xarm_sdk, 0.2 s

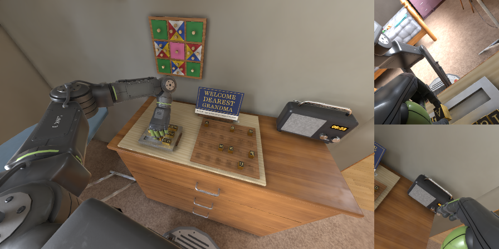R 436 -307 352, 0 0 -100, 100 0 0, 96, tips 15 -12 123, 21 106 124, 4 106 125, -13 107 122, -28 104 102. L 407 302 71, 0 -2 -100, 99 12 0, 11, tips 16 -29 124, 16 -64 126, 7 -45 62, -10 -43 56, -22 -42 51. Base. Head 24 45. Camera 97 32 533, 65 28 -71, 40 -92 0
right.set_servo_cartesian([436.3, -306.5, 352.5, -179.8, -0.1, 90.0])
right.set_gripper_position(850)
right.move_thumb(14.9, -12.0, 123.1)
right.move_index(21.1, 105.6, 124.2)
right.move_middle(3.9, 106.3, 125.3)
right.move_ring(-12.6, 106.7, 121.6)
right.move_little(-28.2, 104.4, 102.2)
left.set_servo_cartesian([406.9, 302.1, 70.9, -179.8, 0.9, 97.0])
left.set_gripper_position(95)
left.move_thumb(16.3, -28.8, 124.2)
left.move_index(16.2, -63.5, 125.7)
left.move_middle(6.8, -45.3, 62.5)
left.move_ring(-10.2, -43.0, 55.6)
left.move_little(-21.9, -41.6, 50.8)
base.move(0.0, 0.0, 0.0)
head.move(23.5, 44.9)

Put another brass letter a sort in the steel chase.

right.set_servo_cartesian([436.2, -306.5, 352.5, -179.9, 0.0, 90.0])
left.set_servo_cartesian([406.3, 301.8, 65.4, -179.9, 1.3, 97.0])
left.set_gripper_position(0)
left.move_thumb(18.2, -45.9, 119.1)
left.move_index(18.3, -45.3, 119.6)
left.move_middle(6.8, -44.5, 63.0)
left.move_ring(-10.6, -42.4, 56.0)
left.move_little(-21.4, -41.6, 50.9)
base.move(0.1, -0.2, 0.0)
